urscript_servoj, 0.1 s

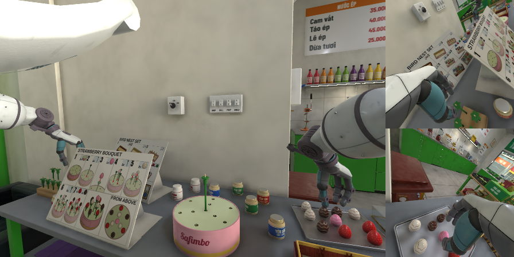R joints 95 55 -103 81 47 -64 95, 802 -511 91, 1 0 -100, 63 -78 1, 44, tips 22 25 153, 34 90 154, 9 90 154. L joints 84 78 -82 76 122 -54 -61, 660 623 177, 0 -1 -100, -71 70 -1, 32, tips 21 -32 154, 33 -84 155, 9 -84 155. Torso joints 532. Base. Camera 34 -296 417, 92 37 -9, 37 -93 -2
servoj([1.6523, 0.9648, -1.8039, 1.4063, 0.8133, -1.1212, 1.6601]) # right
rq_move(160) # right
set_thumb([0.022, 0.025, 0.153]) # right
set_index([0.034, 0.090, 0.154]) # right
set_middle([0.009, 0.090, 0.154]) # right
servoj([1.4646, 1.3565, -1.4288, 1.3303, 2.1217, -0.9405, -1.0570]) # left
rq_move(187) # left
set_thumb([0.021, -0.032, 0.154]) # left
set_index([0.033, -0.084, 0.155]) # left
set_middle([0.009, -0.084, 0.155]) # left
set_torso([0.532])
set_base([0.000, 0.000, 0.0000])

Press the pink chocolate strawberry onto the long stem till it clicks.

servoj([1.6452, 0.9648, -1.8046, 1.4015, 0.8104, -1.1140, 1.6614]) # right
rq_move(161) # right
set_thumb([0.022, 0.026, 0.153]) # right
servoj([1.4649, 1.3564, -1.4289, 1.3314, 2.1194, -0.9395, -1.0556]) # left
set_thumb([0.021, -0.032, 0.153]) # left
set_middle([0.009, -0.084, 0.154]) # left
set_base([0.000, 0.000, -0.0002])
